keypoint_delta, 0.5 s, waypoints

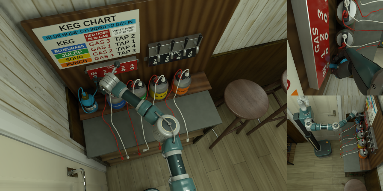R -259 936 530, -81 37 46, 43 90 2, 8, tips 14 34 124, 23 58 125, 6 57 125, -10 43 56, -22 42 51. Base. Camera 2057, 0 91 42, 100 0 0

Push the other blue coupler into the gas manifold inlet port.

R498500507504507499497492499t505517494i498489496m500494497r500500500l501499500 B500500500
